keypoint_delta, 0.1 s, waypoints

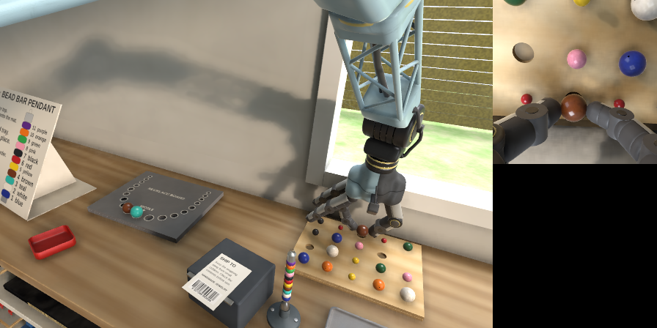R 291 437 572, 7 98 16, -90 -1 43, 23, tips 0 -25 176, 30 118 162, 0 21 178, -30 118 162. Camera 480, 2 44 90, 100 -3 0

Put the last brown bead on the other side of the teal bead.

R500476499487499507513499495t500503499i500496504m500496498r500494504
